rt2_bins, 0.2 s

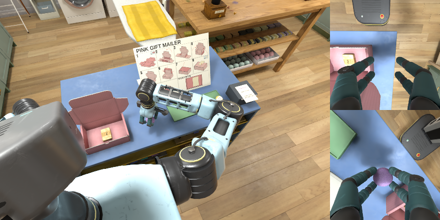R 424 -220 887, 0 -1 -100, -74 68 0, 23, tips 19 -24 130, 19 15 131, -19 17 131, -19 -26 131. L 419 158 938, 0 0 -100, 1 100 0, 46, tips 19 31 131, 19 -31 131, -19 -31 131, -19 31 131. Base. Camera -8 -121 1627, 52 -21 -83, -35 -94 2

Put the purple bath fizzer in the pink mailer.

0 132 164 132 127 128 169 236 128 128 128 128 128 128 128 128 128 128 128 128 128 128 128 128 128 128 151 128 128 128 128 128 128 128 128 128 128 128 128 128 128 128
